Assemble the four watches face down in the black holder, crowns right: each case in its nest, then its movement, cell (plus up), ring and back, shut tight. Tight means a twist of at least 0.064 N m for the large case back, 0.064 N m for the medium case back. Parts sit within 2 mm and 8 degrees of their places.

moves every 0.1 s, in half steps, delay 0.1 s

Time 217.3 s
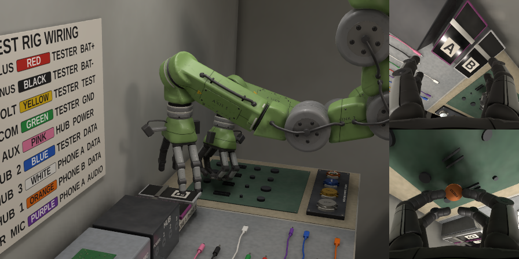C517 R519644609484597484566499425026t518479631i518521631m482514628r482486628e603602608 L490622554499600500465499594126t518574647i518426647m482426647r482574647e560584533

R607496528507500489500
R608498527509498488500
R608500527509498488500
R609502529509500488500
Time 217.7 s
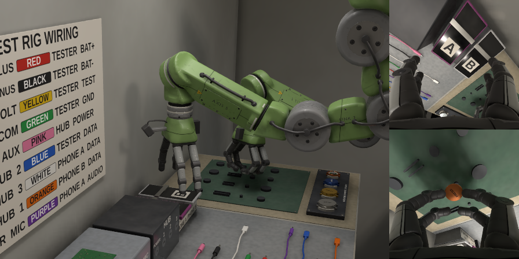C517 R541643614490599491566500425026t518479631i518521631m482514628r482486628e619607607 L490622554499600500465499594126t518574647i518426647m482426647r482574647e560584533

R608504530509500488500
R609506529509500488500
R609508529509500488500
R609508529509500488500
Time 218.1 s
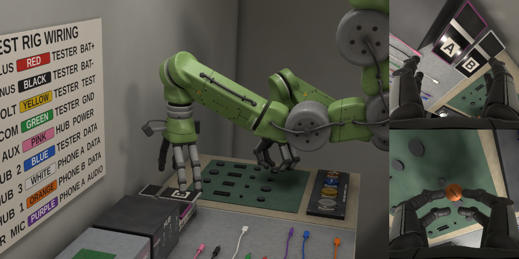C517 R565643620497600497566500425026t518479631i518521631m482514628r482486628e637607604 L490622554499600500465499594126t518574647i518426647m482426647r482574647e560584533

R608510530509500488500
R608512530509500488500
R607514528509500488500
R601516527509498488500
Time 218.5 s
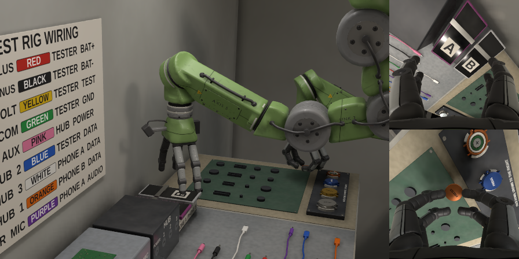C517 R587644626504600503566500425026t518479631i518521631m482514628r482486628e653605599 L490622554499600500465499594126t518574647i518426647m482426647r482574647e560584533

R585516523509498488500
R565518518508500490500
R543518513506500494500
R526518508502500496500
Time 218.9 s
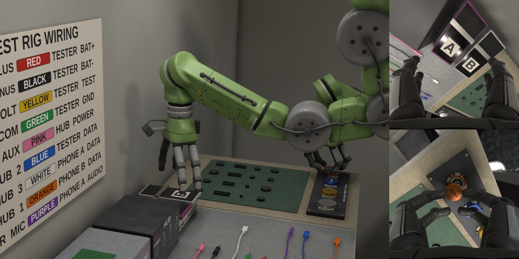C517 R602647629509599508566500425026t518479631i518521631m482514628r482486628e663604594 L490622553499600500465499594126t518574647i518426647m482426647r482574647e560584533

R510512505
R502506503501500497500
hold
hold
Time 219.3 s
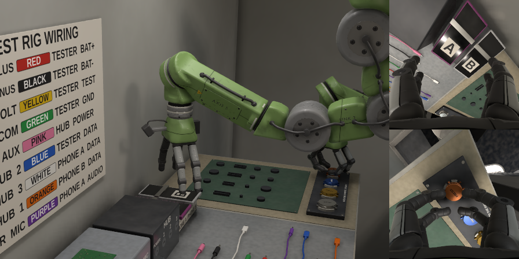C517 R603648630511599509566500425026t518479631i518521631m482514628r482486628e664604594 L490622554499600500465499594126t518574647i518426647m482426647r482574647e560584533

R499506503
R500510504
R500510504
R501508502
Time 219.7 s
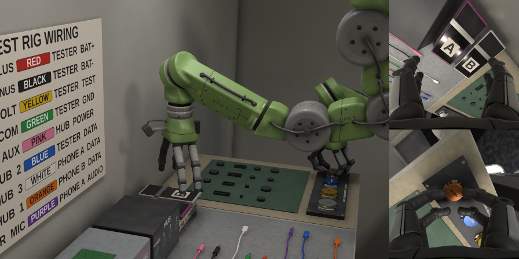C517 R603649630511599509566500425026t518479631i518521631m482514628r482486628e664605594 L490622554499600500465499594126t518574647i518426647m482426647r482574647e560584533

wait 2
R499504503
hold
Rt500503499i501494497
R499504503t500501500i500498499
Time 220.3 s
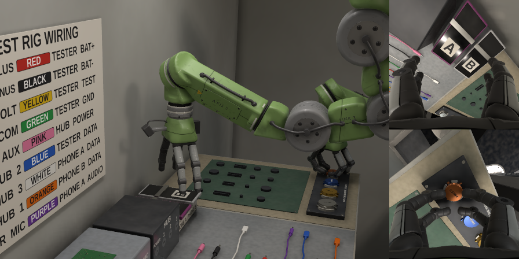C517 R603649630511599509566500425026t518479631i518521631m482514628r482486628e664605593 L490622554499600500465499594126t518574647i518426647m482426647r482574647e560584533

R499506503t500499500i500501500m500501500r500499500
Ri500502500m500502500r500498500
Rt500497499i500503500m500503500r500497500
R499498503t500496500i500504500m500505500r500495500
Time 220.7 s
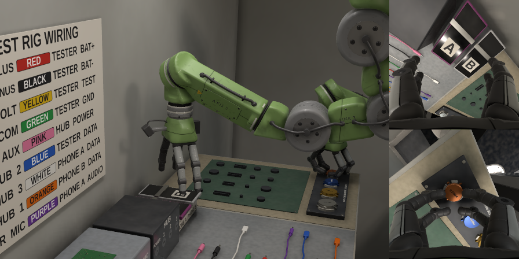C517 R603650630511599509566500425027t518478631i518521631m482514628r482485628e664605594 L490622553499600500465499594126t518574647i518426647m482426647r482574647e560584533

R499492503t500497500m500508502r500492502
Rt500499500m500507502
Rm500506502r500495502
hold
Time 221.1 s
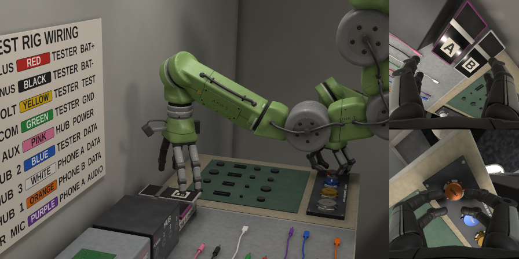C517 R603648630511599509566500425034t518475631i518525631m482522630r482478630e664605594 L490622553499600500465499594126t518574647i518426647m482426647r482574647e560584533

Ri500499499
R499502503498500501500t500506500i500496499m500497500r500503500
R499502503494500506500t500507500i500491499m500495500r500505500
R499500503491500512500i500495500
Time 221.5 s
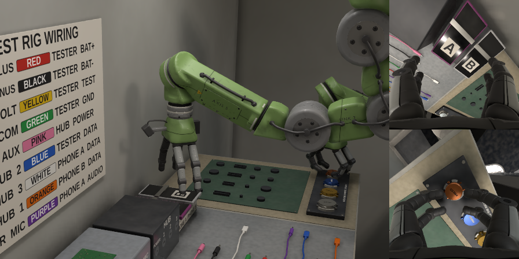C517 R603648630509599507566499425027t518479631i518522630m482522630r482478630e664605593 L490622554499600500465499594126t518574647i518426647m482426647r482574647e560584533

R499500503488500515500i500495500m500495500r500505500
R501500502488500515500t500501500i500495500m500495500r500505500
R499504503t500502500m500495500
R499510503t500503500i500497500r500503500
